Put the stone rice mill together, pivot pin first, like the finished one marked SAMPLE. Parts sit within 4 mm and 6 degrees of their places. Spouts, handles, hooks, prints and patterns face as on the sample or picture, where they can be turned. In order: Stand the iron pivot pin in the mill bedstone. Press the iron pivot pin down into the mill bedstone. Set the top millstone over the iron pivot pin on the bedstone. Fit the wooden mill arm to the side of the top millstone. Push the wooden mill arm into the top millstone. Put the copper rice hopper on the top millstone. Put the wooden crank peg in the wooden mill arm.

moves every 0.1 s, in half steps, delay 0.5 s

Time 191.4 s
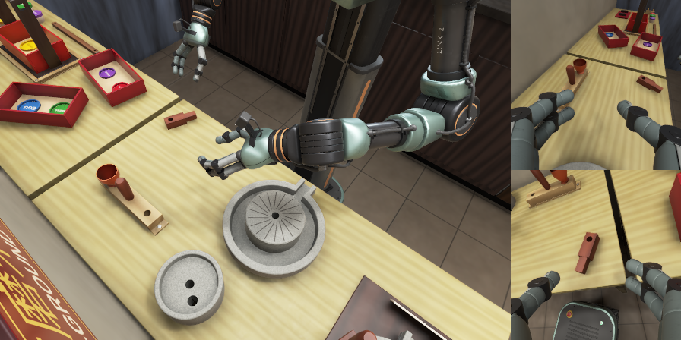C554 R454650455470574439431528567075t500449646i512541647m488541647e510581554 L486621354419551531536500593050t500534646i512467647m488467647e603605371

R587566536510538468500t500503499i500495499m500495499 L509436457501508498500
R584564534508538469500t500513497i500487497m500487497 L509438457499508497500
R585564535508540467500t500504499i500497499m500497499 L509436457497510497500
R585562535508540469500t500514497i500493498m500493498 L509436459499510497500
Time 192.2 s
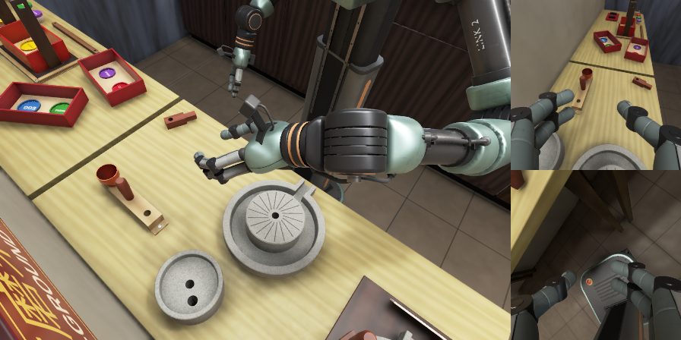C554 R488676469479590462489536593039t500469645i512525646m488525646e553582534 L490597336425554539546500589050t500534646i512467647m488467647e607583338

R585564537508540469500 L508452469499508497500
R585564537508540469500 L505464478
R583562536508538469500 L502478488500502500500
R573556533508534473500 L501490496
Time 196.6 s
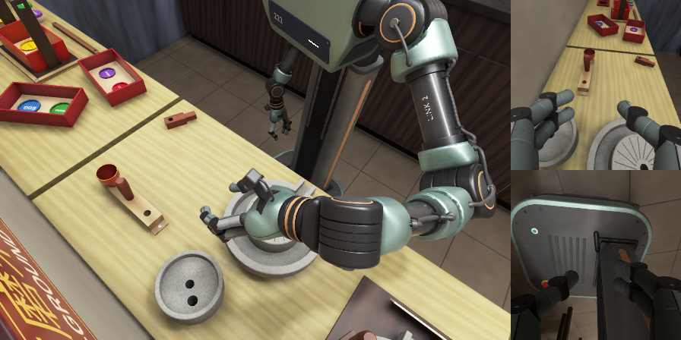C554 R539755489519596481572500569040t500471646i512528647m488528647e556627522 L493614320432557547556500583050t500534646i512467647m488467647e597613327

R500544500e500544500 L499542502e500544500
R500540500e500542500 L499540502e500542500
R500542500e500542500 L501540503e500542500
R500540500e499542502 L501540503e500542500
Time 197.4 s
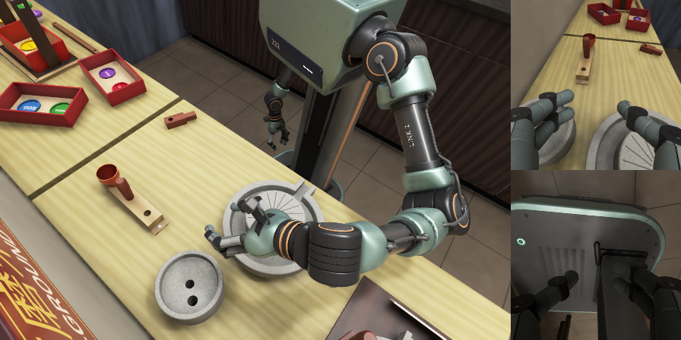C554 R539773489519596481572500569040t500471646i512528647m488528647e556645522 L493632320432557546556500583050t500534646i512467647m488467647e597631327

R500520500e503524503 L499520502e499526497
R500510500e500512500 Le500512500
L501502503
hold
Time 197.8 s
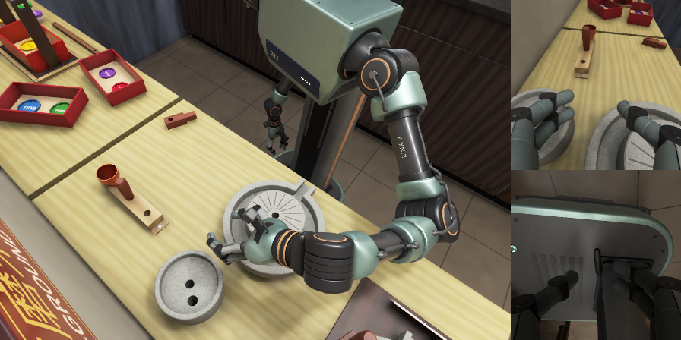C554 R539781489519596481572500569040t500471646i512528647m488528647e556654522 L493641320432557546556500583050t500534646i512467647m488467647e597640327

hold
hold
Rt500507500i500488501m500493500
Ri500478493
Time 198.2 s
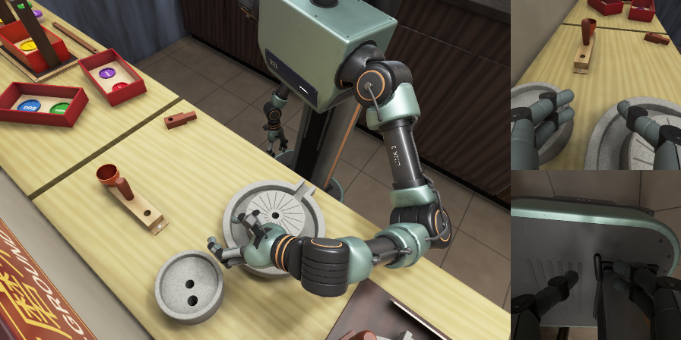C554 R539786489519596481572500569040t500471646i512528647m488528647e557659522 L493645320432557546556500583050t500534646i512467647m488467647e596645326

Ri500478493
Ri500479491m500498500
Ri500481489
Ri500481488
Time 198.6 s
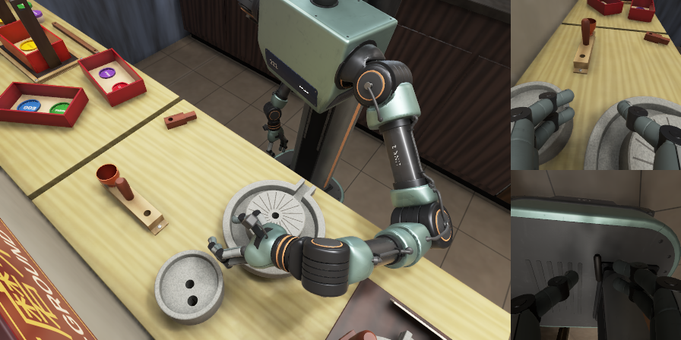C554 R539786489519596481572500569039t500471646i512528647m488528647e557659522 L493645320432557546556500583050t500534646i512467647m488467647e597645326

Ri500483486
Ri500486486
Ri500491488
Ri500494490
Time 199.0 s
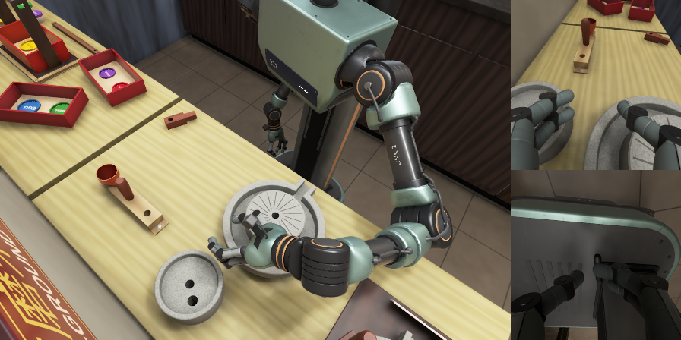C554 R539786489519596481572500569017t500478645i512502639m488521647e557659522 L493645320432557546556500583050t500534646i512467647m488467647e597645326

Ri500496491
Ri500497491
Ri500498495
R501504498500496500500i500499495
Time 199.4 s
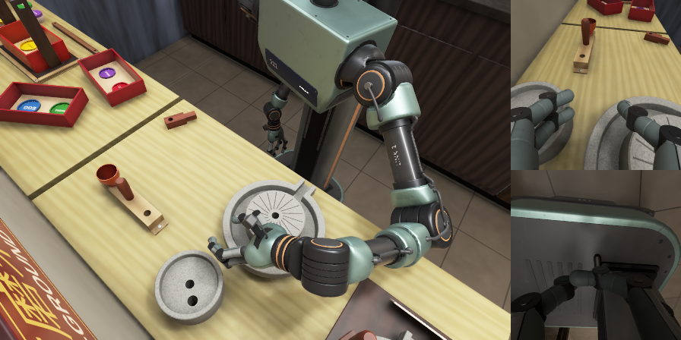C554 R539786489519596481572500569007t500478646i512482623m488521647e557659522 L493645320432557546556500583050t500534646i512467647m488467647e597645326

R503508497499492502500t500502499i500499496
R509514492499484504500t500503498i500499496
R512522489499476504500t500503498i500500496
R515528484498470506500t500503498i500500496
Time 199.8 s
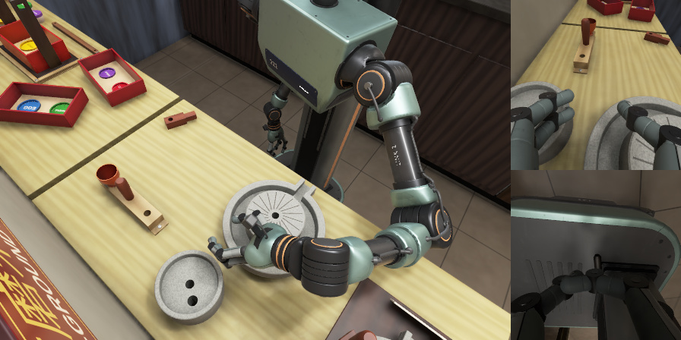C554 R539786489519596481572500569005t500478645i512478613m488521647e557659522 L493645320432557546556500583050t500534646i512467647m488467647e597645326

R518532483500466506500t500503498i500500496
R518532483500466506500t500502498i500500496
R515534484500468506500i500500496
R514532490499476504500t500501498i500500496
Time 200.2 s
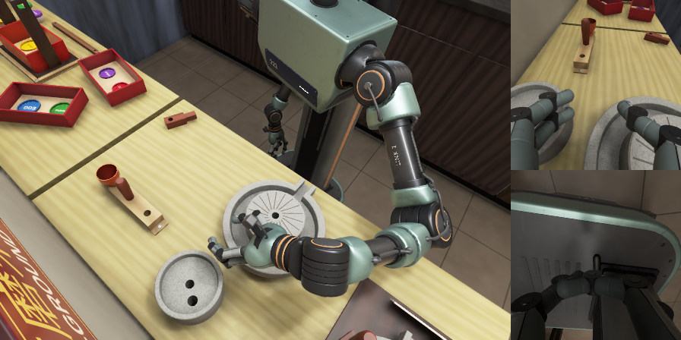C554 R540788488519596482566501575002t500480644i512477609m488521647e557660521 L493645320432557546556500583050t500534646i512467647m488467647e597645326

R509530492499482504500t500501498i500501496
R505528497499490502500t500502498i500501496
R503526499t500502498
R500524500
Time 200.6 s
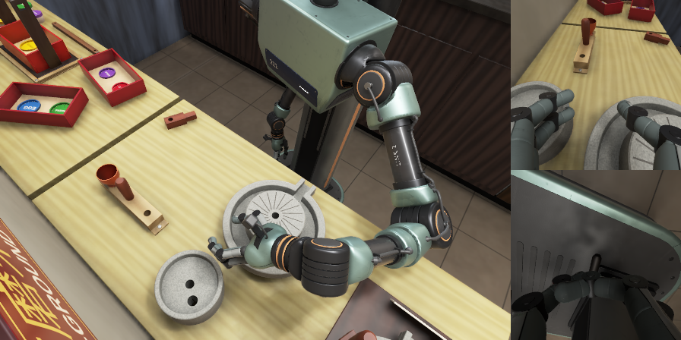C554 R543794485519597485549503587000t500483642i512477604m488521647e556664514 L493645320432557546556500583050t500534646i512467647m488467647e597645326

R500520500500500500500
R499514502
R499510502
hold
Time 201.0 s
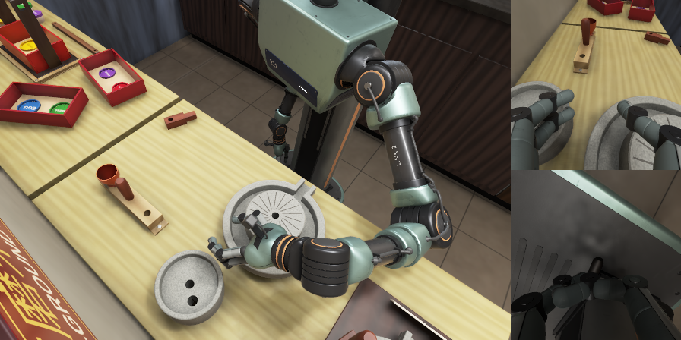C554 R545801483518598488537505593000t500485639i512478598m488521647e553668510 L493645320432557546556500583050t500534646i512467647m488467647e597645326

hold
hold
Rt500495501
hold
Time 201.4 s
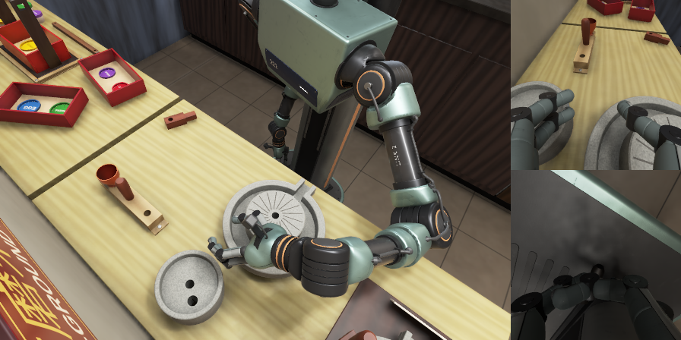C554 R545804483518598488537505593000t500486638i512478598m488521647e549671508 L493646320432557546556500583050t500534646i512467647m488467647e597645326

hold
hold
hold
hold
hold
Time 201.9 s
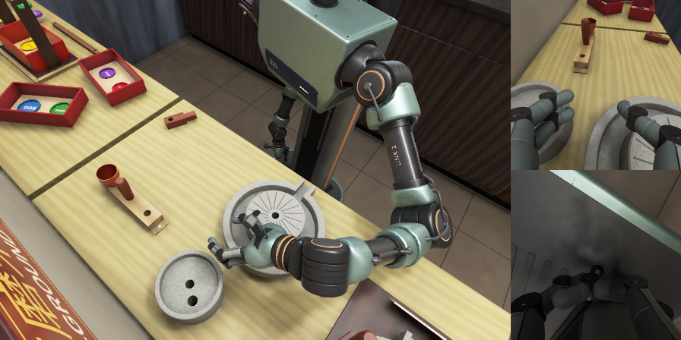C554 R545805483518598488537505593000t500484639i512478598m488521647e548672507 L493646320432557546556500583050t500534646i512467647m488467647e597645326

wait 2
R500500500503498499500
R500500500504498495500
R497500501507496490500
R497500503509496486500
R497502501510496487500
R501502503509496486500
R501504503507496490500 L499498502
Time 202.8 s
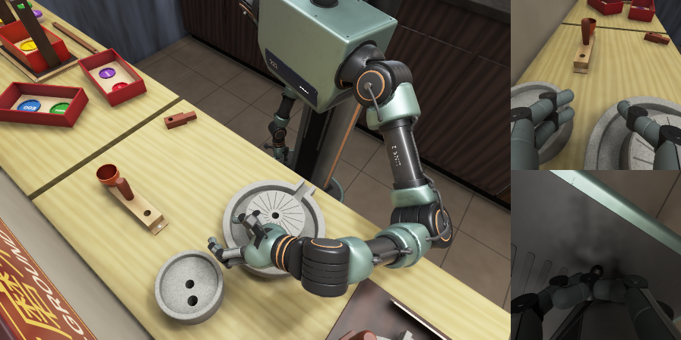C554 R545805483518598488536504593001t500481639i512478598m488521647e548672507 L493646320432557546556500583050t500534646i512467647m488467647e597645326

R501504504504496493500
R501504503503498497500
hold
R501500503501500498500
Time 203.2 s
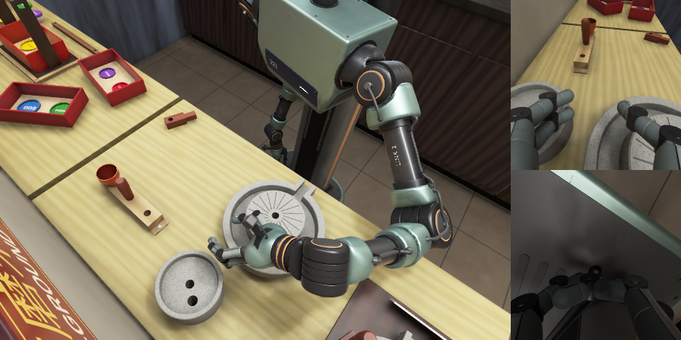C554 R545805484525596493535497594001t500481639i512478598m488521647e546674506 L493646320432557546556500583050t500534646i512467647m488467647e597645326

hold
R499500502
hold
hold
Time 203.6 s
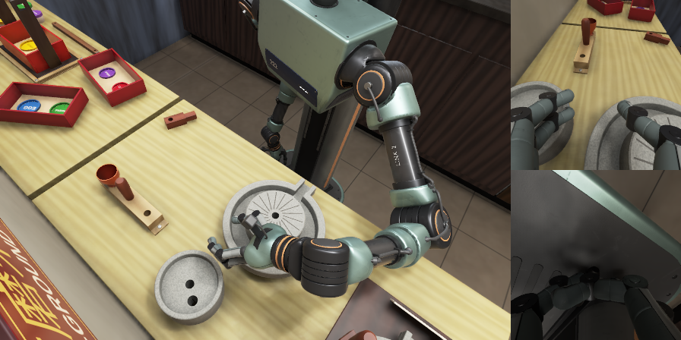C554 R545806484532595498532491594001t500481639i512478598m488521647e543675504 L493646320432557546556500583050t500534646i512467647m488467647e597645326

Rm500491499
Rm500489497
R500500500m500489497
Rm500489497
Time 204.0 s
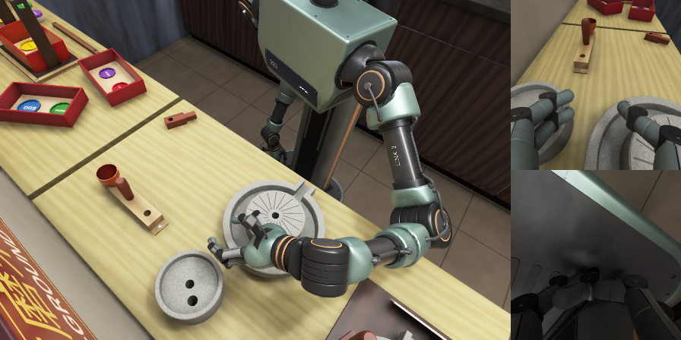C554 R545806484533595499532490594001t500481639i512478598m488521647e543676504 L493646320432557546556500583050t500534646i512467647m488467647e597645326

Rm500491497
Rm500491497
Rm500493498
Rt500501498m500492497
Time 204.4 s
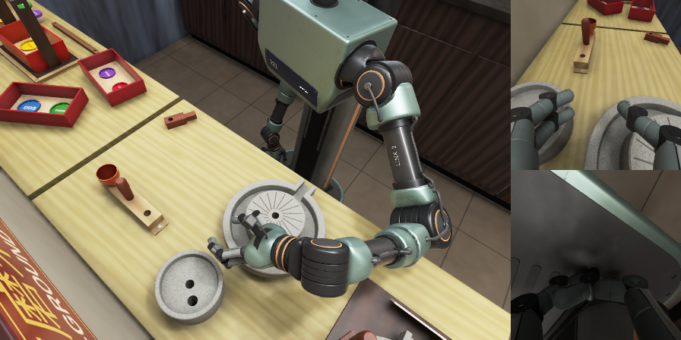C554 R545806484532595499532490594000t500481639i512478598m488513645e543676504 L493646320432557547556500583050t500534646i512467647m488467647e597645326

Rt500501498m500491496
Rt500501498m500490494
Rt500503498m500489494
Rt500505498m500489494
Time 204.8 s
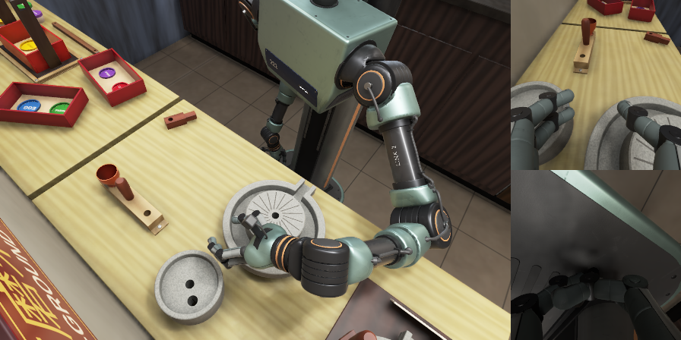C554 R545806484532595499532490594000t500481639i512478598m488504642e543676504 L493646320432557547556500583050t500534646i512467647m488467647e597645326

Rt500509497m500490494
R499500502
R497500503
R494500506
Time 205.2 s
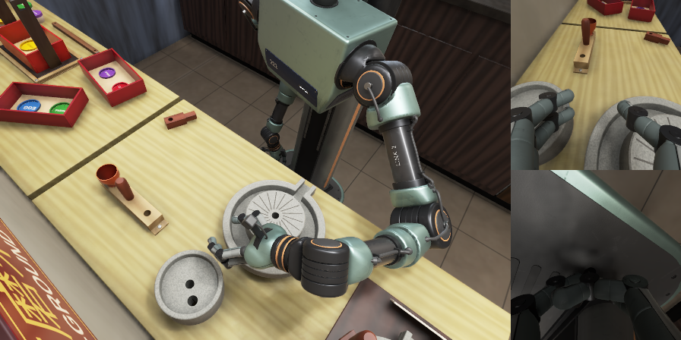C554 R545806484532595499532490594000t500478639i512478598m488501641e543676504 L493646320432557546556500583050t500534646i512467647m488467647e597645326

R491500510t500504500m500498499
R490500513t500508498m500497498
R487500515t500510497m500495497
R484500518t500510497m500493496
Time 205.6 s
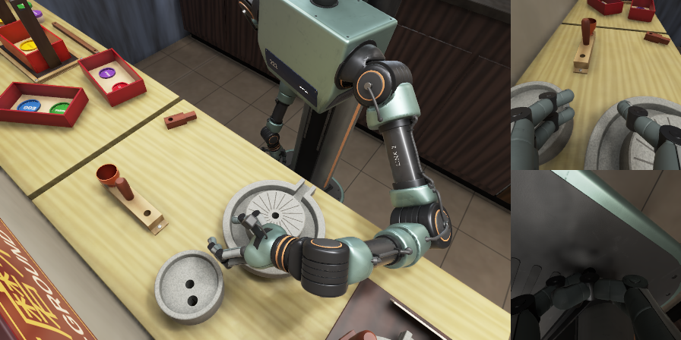C554 R545806484532595499532490594000t500478639i512478598m488500641e543676504 L493646320432557546556500583050t500534646i512467647m488467647e597645326

R481500519m500490495
R481500519t500507497m500489494
R479500521
R479500521
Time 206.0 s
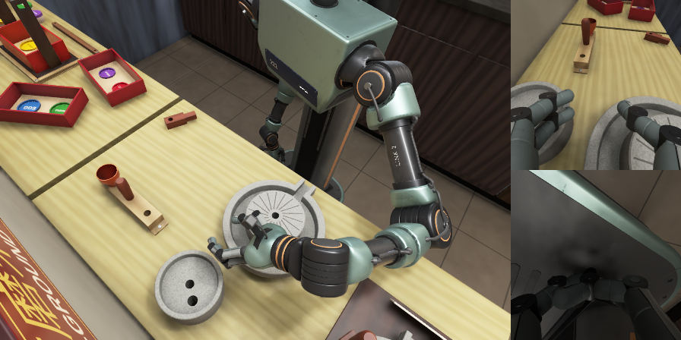C554 R544806486532595499531490594000t500479639i512478598m488502642e542676505 L493646320432557546556500583050t500534646i512467647m488467647e597645326

R479500521
R481500519
R481500519
R479500521
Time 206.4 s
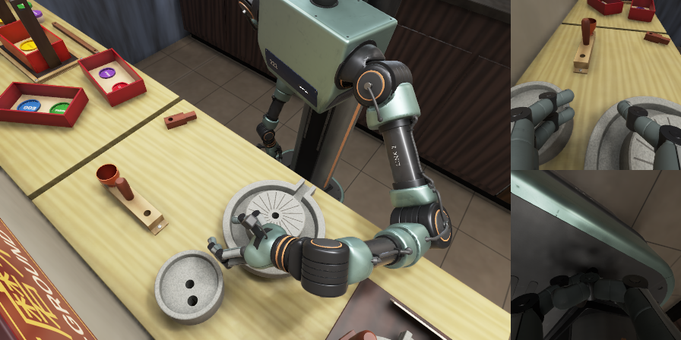C554 R540806490533595499531490594000t500482639i512478598m488504643e541676507 L493646320432557546556500583050t500534646i512467647m488467647e597645326

R479500521
R479500521
R481500521
R481500521
